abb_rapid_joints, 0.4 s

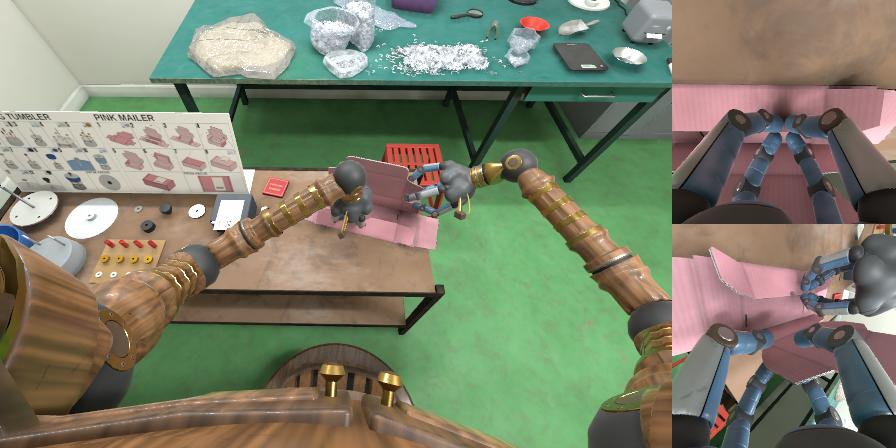R joints 64 53 -91 95 94 -64 -21, 677 -154 132, 9 73 -67, 71 43 56, 44, tips 0 -31 179, 31 0 179, 0 32 179, -32 0 179. L joints 37 35 -84 105 24 -95 2, 637 32 47, 27 -3 -96, -59 78 -19, 14, tips 0 16 177, 15 0 176, -1 -18 179, -18 -1 179. Torso joints 267. Base. Camera 103 8 856, 51 7 -85, 14 -99 0
T_ROB_R: MoveAbsJ [63.5,53.5,-91.3,94.5,93.8,-64.2,-20.6], vmax, fine, tool0;
T_ROB_R: g_MoveTo 43.7;
T_ROB_R: Set_thumb [0.0,-31.4,178.8];
T_ROB_R: Set_index [31.5,-0.2,178.9];
T_ROB_R: Set_middle [0.5,31.9,178.7];
T_ROB_R: Set_ring [-31.5,-0.1,178.9];
T_ROB_L: MoveAbsJ [37.5,34.8,-83.8,105.0,23.9,-95.0,2.3], vmax, fine, tool0;
T_ROB_L: g_MoveTo 14.0;
T_ROB_L: Set_thumb [0.0,15.6,176.6];
T_ROB_L: Set_index [15.2,0.2,176.0];
T_ROB_L: Set_middle [-0.7,-18.0,178.7];
T_ROB_L: Set_ring [-17.6,-0.6,178.6];
Set_torso [267.0];
Set_base [0.0,0.0,0.0];

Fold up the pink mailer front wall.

T_ROB_R: MoveAbsJ [66.1,52.7,-92.9,97.4,92.5,-64.4,-26.8], vmax, fine, tool0;
T_ROB_R: g_MoveTo 42.8;
T_ROB_R: Set_thumb [0.0,-31.3,178.8];
T_ROB_R: Set_index [31.8,0.5,179.0];
T_ROB_R: Set_middle [2.0,30.8,178.1];
T_ROB_R: Set_ring [-32.5,-0.1,178.9];
T_ROB_L: MoveAbsJ [37.5,34.7,-83.9,104.5,23.8,-94.6,2.2], vmax, fine, tool0;
T_ROB_L: g_MoveTo 17.1;
T_ROB_L: Set_thumb [0.0,18.3,178.1];
T_ROB_L: Set_index [18.9,-0.3,178.8];
T_ROB_L: Set_middle [-0.5,-18.0,178.8];
T_ROB_L: Set_ring [-17.1,-0.3,178.5];
Set_base [0.1,-0.1,0.0];
